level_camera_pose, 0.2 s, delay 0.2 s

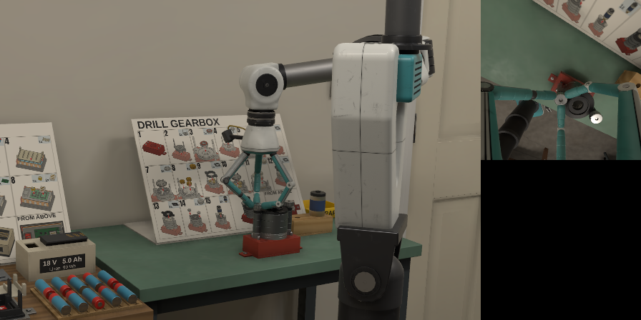R 52 417 1635, 0 100 0, 87 -1 50, 18, tips 0 -16 166, 15 6 167, -13 8 166. Base. Camera 500, 1 18 98, 100 -4 0
R513604659500600500587499550018t500500500i500500500m500500500 B500500500

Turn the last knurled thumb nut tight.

R513604659500600500591500458003t500506497i491497495m507495496
